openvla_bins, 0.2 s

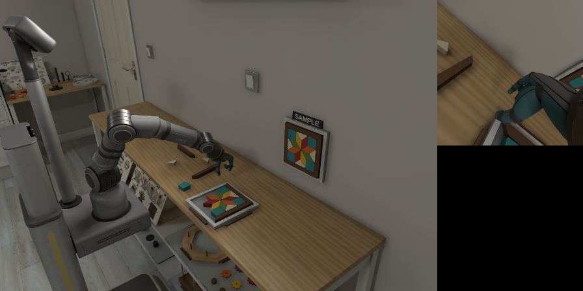R 25 108 1363, -2 83 55, 81 -31 50, 28, tips 13 11 104, 13 67 106, 5 36 62. Base. Camera 764, -5 -90 -44

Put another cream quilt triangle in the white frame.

114 114 159 138 123 132 91 128 128 128 128 128 128 128 128 128 128 128 128
